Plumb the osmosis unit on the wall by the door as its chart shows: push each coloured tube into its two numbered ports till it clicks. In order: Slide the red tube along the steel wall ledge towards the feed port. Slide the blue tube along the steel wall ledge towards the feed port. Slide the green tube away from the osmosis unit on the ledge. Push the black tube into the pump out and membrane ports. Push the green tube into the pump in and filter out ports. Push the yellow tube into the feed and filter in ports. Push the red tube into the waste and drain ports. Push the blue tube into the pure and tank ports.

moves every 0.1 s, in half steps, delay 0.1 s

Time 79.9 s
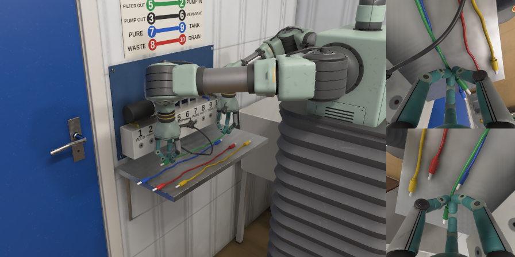C523 R538645587497600498428500569001t500490646i509505646m500506642e602553604 L483644523502600503581500441001t500511646i503495644m493495644e485557456

R606486410497484501500 L609486407500520500500
R599484414497480501500 L606484412500524500500
R584478422498478499500 L591476424501528498500
R554466437498472499500 L566466445503534499500
R526456452497468501500 L540456467503540499500
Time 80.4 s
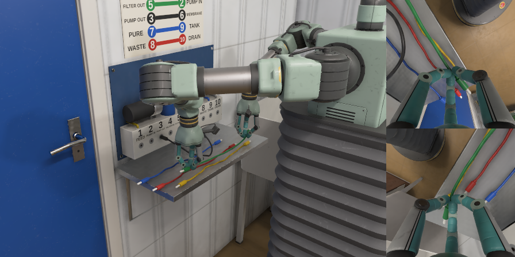C523 R556641571497600497419500559001t500490646i509505646m500506642e609549607 L501641508502600504570501428001t500511646i503495644m493495645e483554443

R501446463497464501500 L520448483503546499500
R487444469497462503500 L510444495503548499500
R476448471497460503500 L503448503503550499500
R467456473497460501500 L498456508502550501500
R457470471496460501500 L491468514502552501500
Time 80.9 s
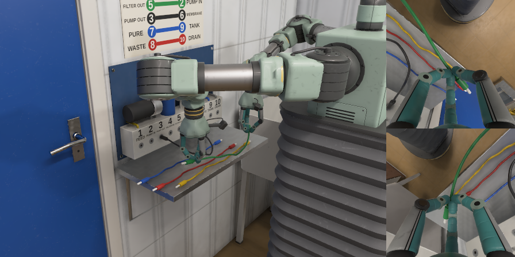C523 R553632565496600494407499537001t500490646i509505646m499506642e607543606 L503632506504600505544502410001t500511646i503495644m493496645e483549439

R446480470497460501500 L486480517502550501500
R441488469497460503500 L483488520503550499500
R439490468497460503500 L483490520503550499500
R439492468497460503500 L481490519504550501500
R439492468497460503500 L483490520504552501500
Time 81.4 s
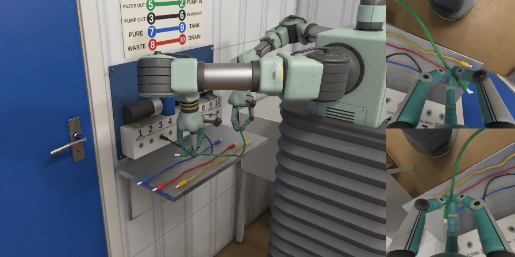C523 R541629559498600491400498509001t500490646i509505646m499506642e598544601 L499629510506600504509504400001t500511646i503495644m493496645e483549441

R439492468499460504500 L483492520504550501500
R439490468499460504500 L483492520504550501500
R438492472499460504500 L481492521504550501500
R436494477497460503500 L475494526504550501500
R433498487497460503500 L471498533503550499500
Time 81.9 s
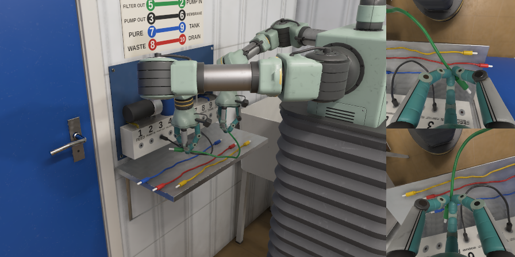C523 R530628554498599489401497485001t500490646i509505646m499506642e588547595 L495628514507600505479506403001t500511646i502495644m492496645e483551443

R429502498497460503500 L463502537503550499500
R429504507497460503500 L458504541502550501500
R425506512497460503500 L455504542504550501500
R426506514498460506500 L454506544504550501500
R426506514499460504500 L454506544504550501500
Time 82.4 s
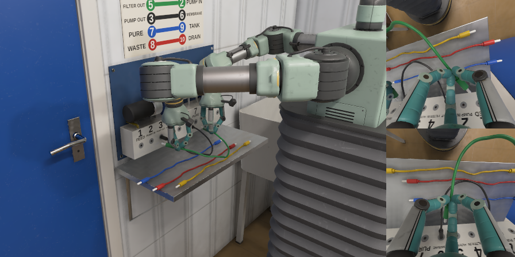C523 R514630555500599487410494457001t500490646i509505646m499506642e579554587 L486629522509600504445508417001t500511646i502495644m492496645e484554450

R431508518499464504500 L454508544504546501500
R438510522499470504500 L455508542504540501500
R452510525499478504500 L461508536502528501500
R466508523499486502500 L470506528502518501500
R483504515 L484504518
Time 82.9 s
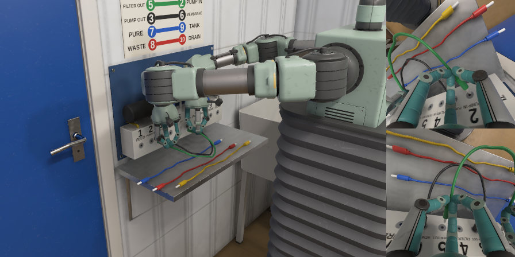C523 R503632559501599486419493442001t500490646i509505646m499506642e572559577 L478631529510599503429509431001t500511646i502495644m492496645e486559459

Le504500520
L501498504501502503500
L502496501
hold
hold
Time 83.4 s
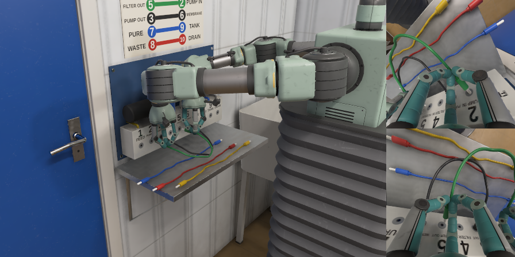C523 R502632559501599486419493441001t500490646i509505646m499506642e571560576 L477632530509600503427509432001t500511646i502495644m492496645e486558460

hold
hold
L504496501
R506496500
hold
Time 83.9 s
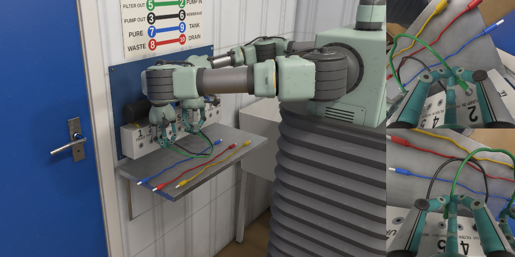C523 R502632559501599486419493441001t500490646i509505646m499506642e571560576 L477632530509600503427509432001t500511646i502495644m492496645e486558460

hold
hold
hold
R500498500502504501500 L501502503497504497500
R497498501502512501500 L500506506494510494500
R491502503501518503500 L496512513492514493500
